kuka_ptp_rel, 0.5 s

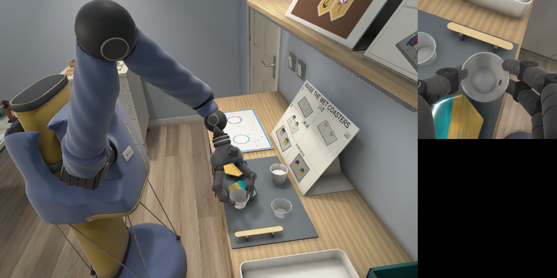R joints 154 18 -143 134 -76 16 -30, 599 -334 88, 23 -62 -75, -92 -40 4, 45, tips 0 -39 176, 15 29 178, -15 28 178. Torso joints 461. Base. Camera 574 -976 746, -7 83 -55, 100 2 -8

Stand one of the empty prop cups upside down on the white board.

PTP_REL {A1 -0.60, A2 -6.91, A3 5.84, A4 -13.36, A5 -0.08, A6 19.88, A7 -25.34}
GRIP(30.1)
